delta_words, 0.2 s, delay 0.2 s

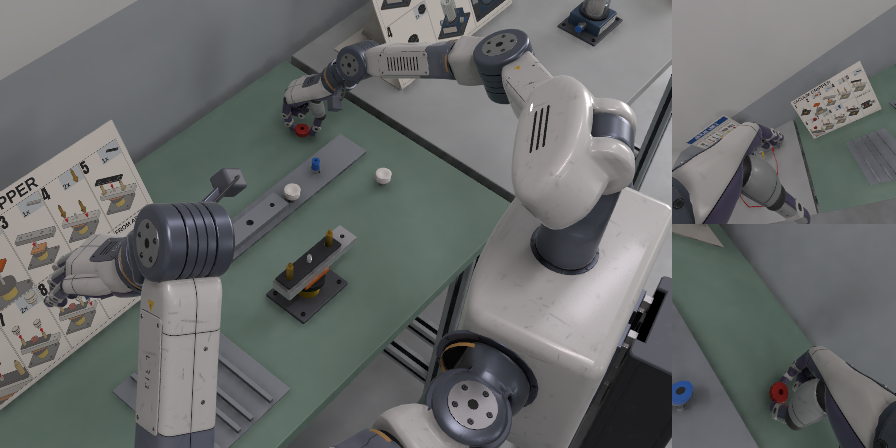R 17 1417 1442, 0 100 0, -96 0 29, 15, tips 15 25 125, 15 66 126, 6 43 74, -10 40 66, -21 39 60. L -177 887 619, 0 100 0, 87 0 -49, 96, tips 15 12 123, 21 -106 124, 4 -106 125, -13 -107 122, -28 -104 102. Base. Camera 1435, 5 76 64, 100 -6 0

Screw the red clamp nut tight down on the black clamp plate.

R up 18 near 1 ccw 2 close 15t502520495i502482494m500500495r500500495l501500495 L right 0 B500500500
